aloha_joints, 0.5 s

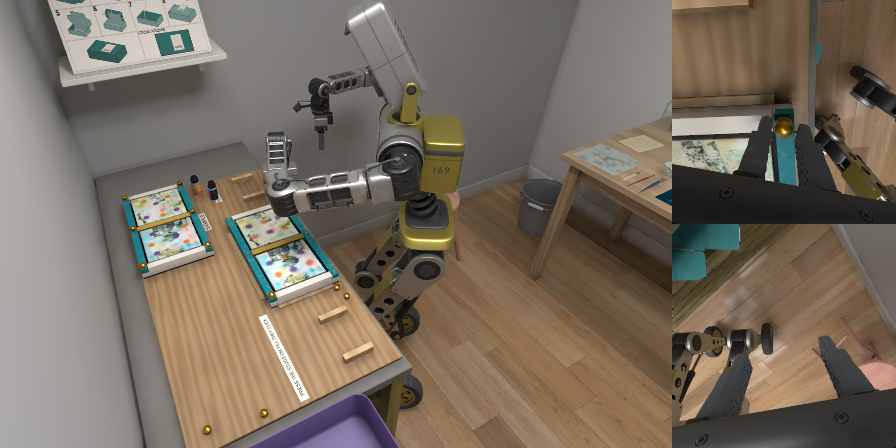R joints 74 79 -71 128 -91 94 39, 329 -310 133, 0 0 -100, 17 -99 0, 66. L joints 78 8 -85 86 -103 92 6, 426 -30 72, 1 1 -100, -95 -32 -1, 24. Torso joints 403. Base. Camera 100 1150 944, 9 -77 -63, -99 -11 -1
[1.357, 0.144, -1.487, 1.502, -1.795, 1.611, 0.097, 0.21, 1.287, 1.380, -1.242, 2.233, -1.580, 1.645, 0.672, 0.60, 0.403, 0.000, 0.000, 0.000]

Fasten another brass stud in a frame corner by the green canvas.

[1.370, 0.149, -1.477, 1.510, -1.782, 1.625, 0.100, 0.00, 1.287, 1.380, -1.242, 2.233, -1.580, 1.645, 0.672, 0.60, 0.403, 0.000, 0.000, 0.000]
